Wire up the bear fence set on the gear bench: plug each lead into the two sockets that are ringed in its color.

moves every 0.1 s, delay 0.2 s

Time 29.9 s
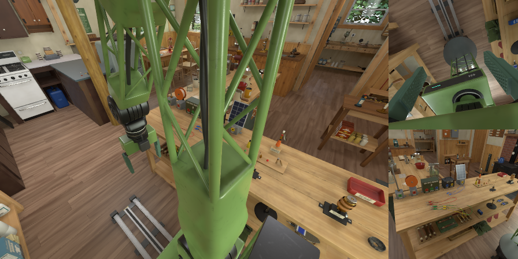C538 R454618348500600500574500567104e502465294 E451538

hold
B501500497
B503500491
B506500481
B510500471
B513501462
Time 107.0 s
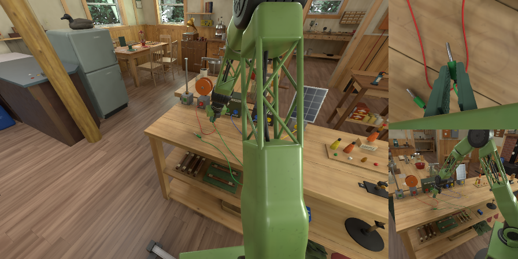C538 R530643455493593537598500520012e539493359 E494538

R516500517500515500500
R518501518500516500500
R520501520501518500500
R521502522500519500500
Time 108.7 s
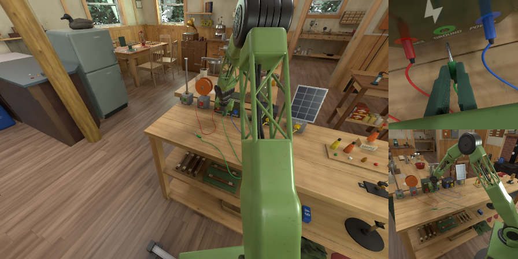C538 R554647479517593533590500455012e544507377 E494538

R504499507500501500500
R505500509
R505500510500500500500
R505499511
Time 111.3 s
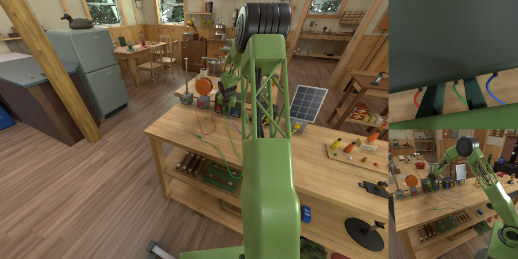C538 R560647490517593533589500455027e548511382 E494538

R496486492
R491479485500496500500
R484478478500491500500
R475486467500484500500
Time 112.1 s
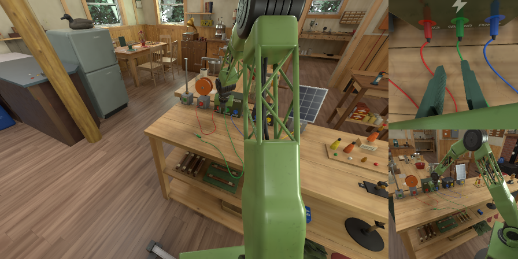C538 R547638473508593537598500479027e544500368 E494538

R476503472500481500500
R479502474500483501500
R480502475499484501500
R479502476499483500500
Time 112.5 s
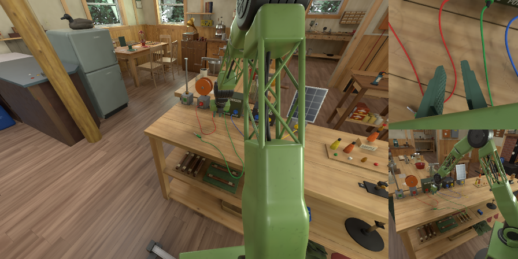C538 R536639460498593538600499508027e541494360 E494538

R478502476500483500500
R477502474500483500500
R476504472500482500500
R475506472499482500500
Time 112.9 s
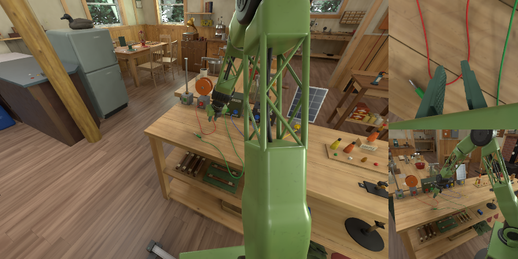C538 R527640449488593536595500532027e540491355 E494538

R474508471499483500500
R472512470500483500500
R473516472500485501500
R480515479500489501500
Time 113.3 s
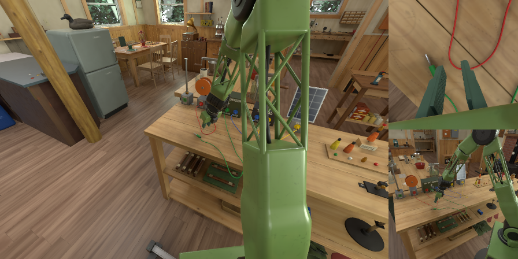C538 R516643436480593531583499555027e536489352 E494538

R488511487500494500500
R495505494
hold
hold
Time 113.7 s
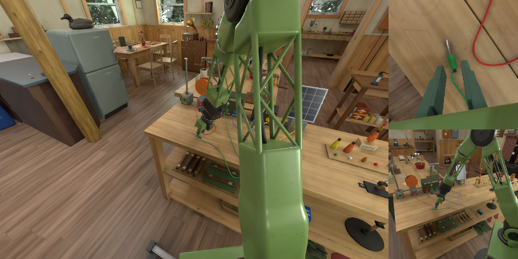C538 R508648429476593529575499566027e533490353 E494538

hold
R499506502500499500497
R497512504499498500500
R496518505499498501500
R496519504500498501500
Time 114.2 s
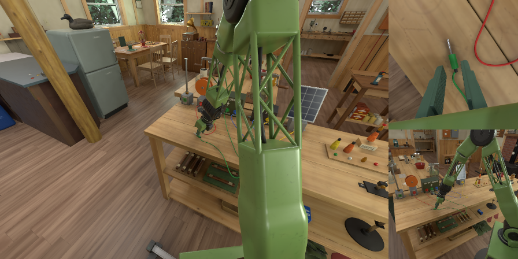C538 R508649429475593529575499566026e532490354 E494538

R498515502
R499510501500500500493
R499504500500500500500
R499503500500500500483
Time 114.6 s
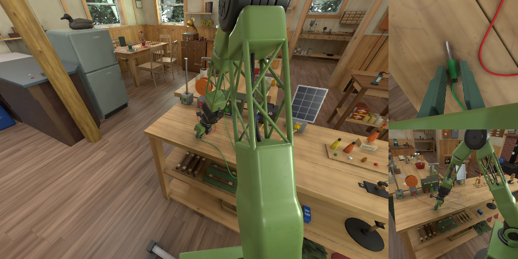C538 R507657430474593527573501568023e531495361 E494538

hold
R499503500
hold
R499502500
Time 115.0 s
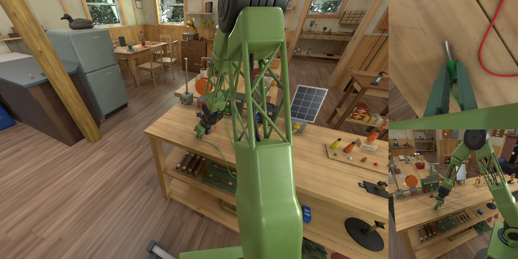C538 R507657430474593528573500568013e531496361 E494538

R499497500
R499490500
R499478503500503500500
R498469506500506500500
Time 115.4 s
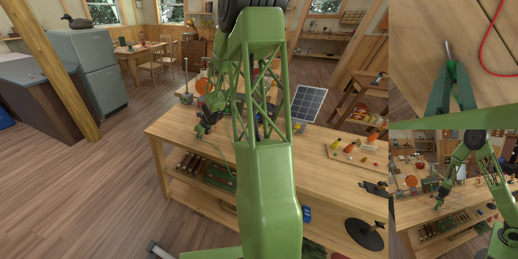C538 R507657430474593527573500568012e531495361 E494538

R494472514500508500500
R491480523500509500500
R488488530500510500500
R488494531500511500500
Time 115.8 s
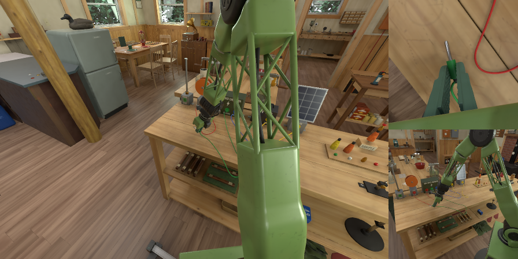C538 R505646434476593529578501563012e531490354 E494538

R487499532500512500500
R487500532500512500500
R488500530501513500500
R488501529501513500500
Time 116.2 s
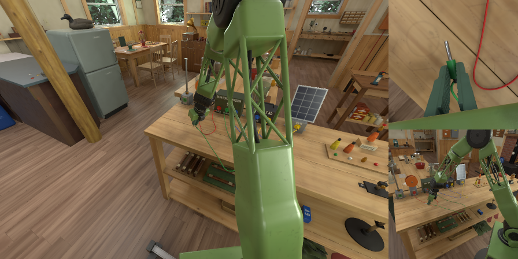C538 R500643447481593532587501549012e526493357 E494538

R488501529500513500500
R489500530500513500500
R489500530500513500500
R487500531500515500500
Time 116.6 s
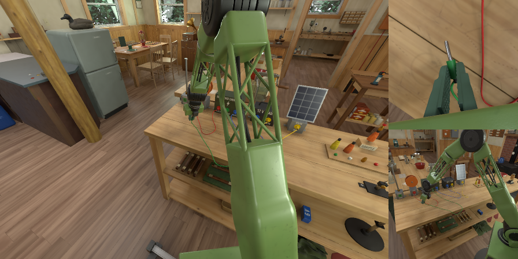C538 R495643460488593535595500532012e521498363 E494538

R486501535501517500500
R485501538501518500500
R482501544500520500500
R480501550500522500500
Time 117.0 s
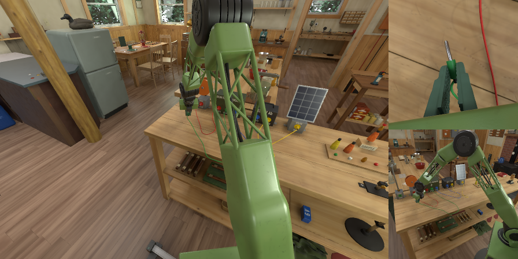C538 R490643474496593537599500511012e515505370 E494538

R479502554501522500500
R478502554501521500500
R482505552501519500500
R487510549501515500500
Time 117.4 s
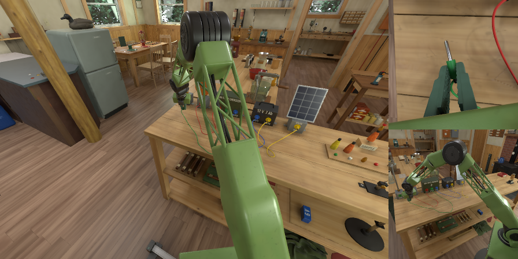C538 R481644494507593536598500479012e506518382 E494538

R493510538501510500500
R497509524501506500500
R500504511
R500502504
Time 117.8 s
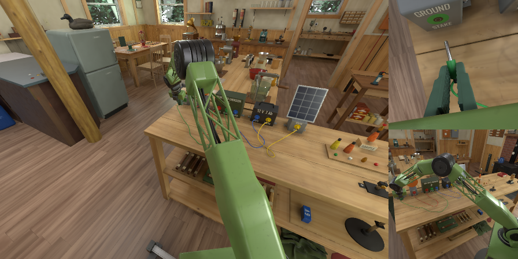C538 R476647515516593533591500457012e500536396 E494538

hold
hold
R503500504
R506499509500501499500
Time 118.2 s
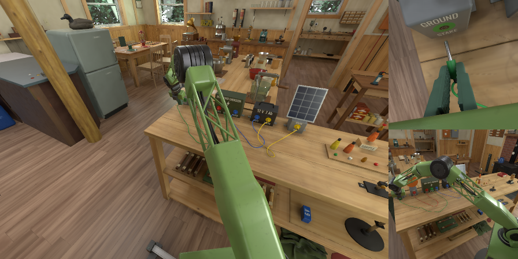C538 R475648518516593534590500456012e499539398 E494538

R507500510
R506500510
R506499510
R506500511
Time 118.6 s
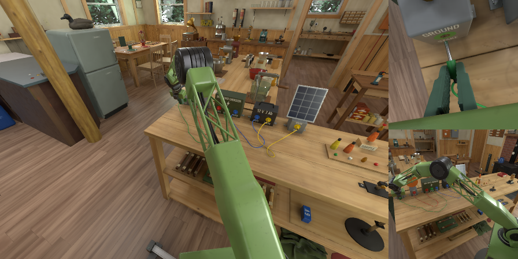C538 R477648521517593533589500455012e500541400 E494538

R506501512
R506501513
R506501513
R506500514
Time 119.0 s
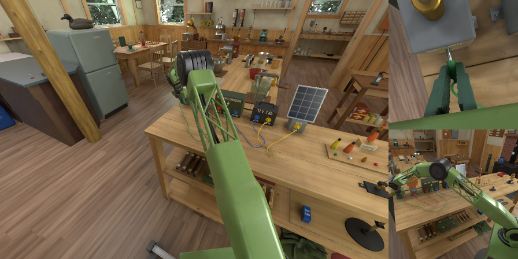C538 R480648525517593533589500455012e501545403 E494538

R507501516
R506501513
R504501510
hold
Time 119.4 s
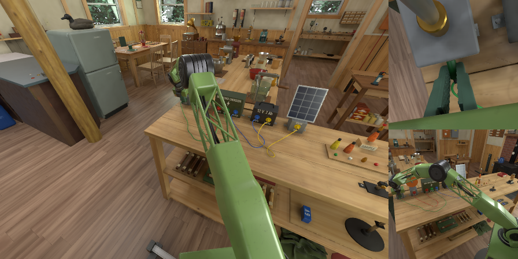C538 R481648529517593532589499455013e502548405 E494538

hold
R501501505
R499500500
hold
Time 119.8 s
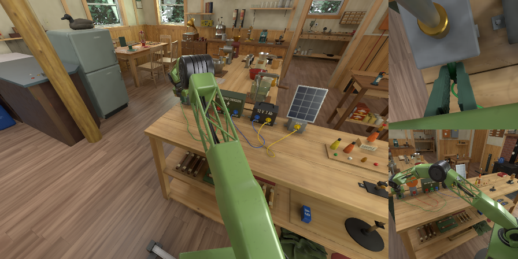C538 R481648529517593531589499455012e502549406 E494538

R501500500
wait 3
R501500500501500499514
hold
hold
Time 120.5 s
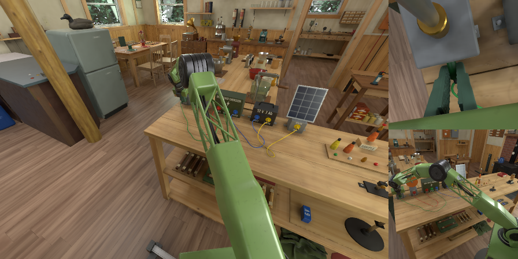C538 R481648528517593533589500455012e502547405 E494538

R500500500
R500499500
R499494499
R498487496
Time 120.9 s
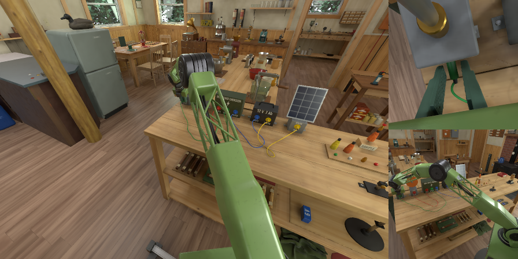C538 R481648528517593533589500455027e502547404 E494538

R495476490
R491467482500500500540
R485466471500500500540
R481471463500500500540
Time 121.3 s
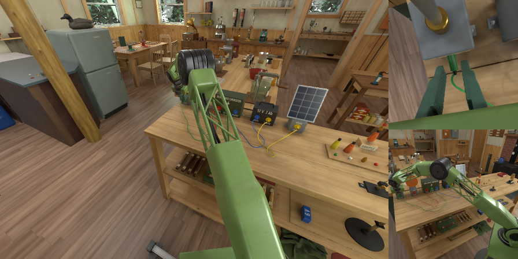C538 R480640525517593534589500455027e502543402 E494538

R480474461500500500540
R482477464499500500528
R487484474
R492491485
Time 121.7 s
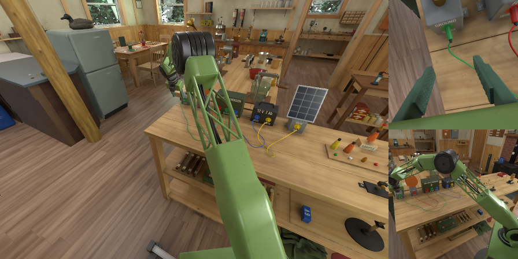C538 R472628510517592534589500455074e499528390 E494538

R496496493
hold
hold
hold
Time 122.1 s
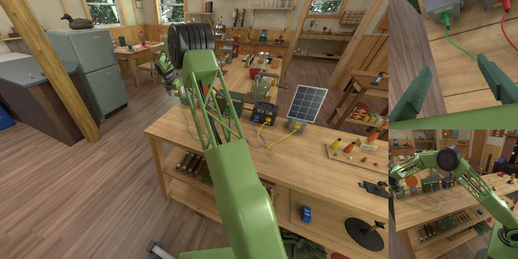C538 R469624504517593533589499455080e498522383 E494538

hold
hold
hold
hold
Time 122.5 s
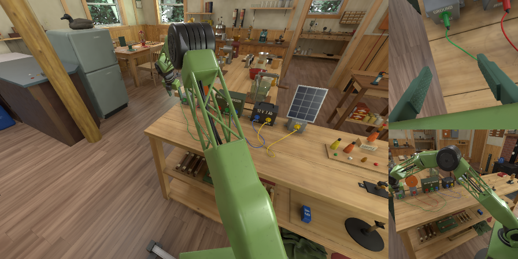C538 R469624504517593533589499455080e498522383 E494538

hold
hold
hold
hold
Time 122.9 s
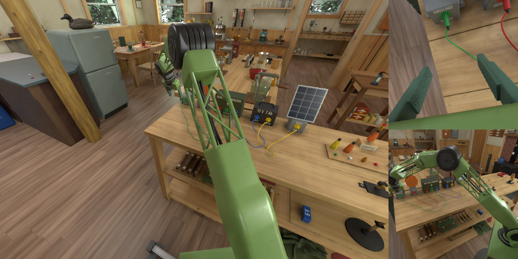C538 R469624504517593533589499455080e498522383 E494538

done
